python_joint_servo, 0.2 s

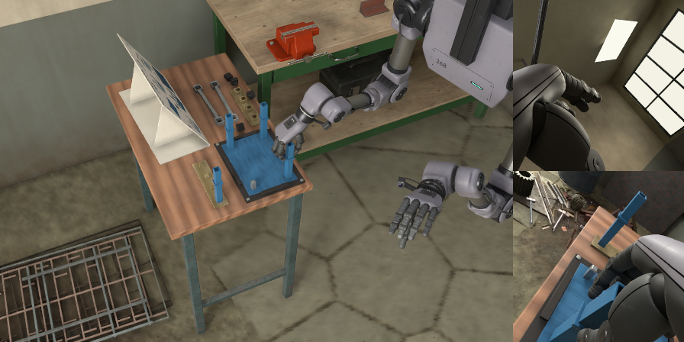R joints -9 5 119 -4 -74 19, 425 -311 122, 2 4 -100, 96 -27 1, 31, tips 14 21 124, 22 68 125, 5 66 124, -12 42 59, -28 39 53. L joints 20 9 124 158 47 -167, 627 257 480, 83 35 -43, -44 -4 -90, 96, tips 15 12 123, 26 -105 124, 5 -106 125, -16 -106 122, -40 -102 103. Torso joints 547. Base. Camera 1343 612 1569, -42 -49 -76, -77 64 1
right.servo_j([-0.157, 0.095, 2.083, -0.067, -1.286, 0.335])
right.gripper.move(0.031)
right.move_thumb(0.014, 0.021, 0.124)
right.move_index(0.022, 0.068, 0.125)
right.move_middle(0.005, 0.066, 0.124)
right.move_ring(-0.012, 0.042, 0.059)
right.move_little(-0.028, 0.039, 0.053)
left.servo_j([0.355, 0.155, 2.168, 2.758, 0.827, -2.907])
left.gripper.move(0.096)
left.move_thumb(0.015, 0.012, 0.123)
left.move_index(0.026, -0.105, 0.124)
left.move_middle(0.005, -0.106, 0.125)
left.move_ring(-0.016, -0.106, 0.122)
left.move_little(-0.040, -0.102, 0.103)
torso.move(0.547)
base.move(0.000, 0.000, 0.000)

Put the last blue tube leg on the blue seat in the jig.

right.servo_j([-0.155, 0.096, 2.088, -0.066, -1.292, 0.335])
right.gripper.move(0.034)
right.move_thumb(0.015, 0.023, 0.124)
right.move_index(0.022, 0.071, 0.125)
right.move_middle(0.005, 0.070, 0.125)
right.move_ring(-0.012, 0.040, 0.065)
right.move_little(-0.027, 0.038, 0.057)
left.servo_j([0.354, 0.155, 2.168, 2.757, 0.826, -2.907])
